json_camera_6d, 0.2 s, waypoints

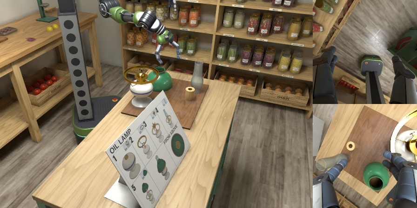R 71 -246 1462, 22 93 28, -96 26 -12, 84, tips 0 -51 145, 12 50 146, -12 49 147. L 140 -814 2269, 4 81 58, 23 56 -80, 126, tips 0 75 145, 12 -74 147, -12 -74 147. Base. Camera 886, 0 -82 -57
{"right": {"position": [0.071, -0.246, 1.462], "rotation": [0.189, 0.243, -0.952, -0.957, 0.262, -0.123], "gripper": 0.084, "thumb": [0.000, -0.051, 0.145], "index": [0.012, 0.050, 0.146], "middle": [-0.012, 0.049, 0.147]}, "left": {"position": [0.140, -0.814, 2.269], "rotation": [0.972, -0.164, 0.167, 0.231, 0.558, -0.797], "gripper": 0.126, "thumb": [0.000, 0.075, 0.145], "index": [0.012, -0.074, 0.147], "middle": [-0.012, -0.074, 0.147]}, "base": [0.000, 0.000, 0.000]}

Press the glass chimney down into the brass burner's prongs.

{"right": {"position": [0.127, -0.258, 1.507], "rotation": [0.313, 0.006, -0.950, -0.875, 0.389, -0.286], "gripper": 0.084, "thumb": [0.000, -0.052, 0.145], "index": [0.012, 0.051, 0.146], "middle": [-0.012, 0.050, 0.147]}, "left": {"position": [0.140, -0.814, 2.269], "rotation": [0.972, -0.164, 0.167, 0.231, 0.557, -0.797], "gripper": 0.126, "thumb": [0.000, 0.075, 0.145], "index": [0.012, -0.074, 0.147], "middle": [-0.012, -0.074, 0.147]}, "base": [0.000, 0.000, 0.000]}
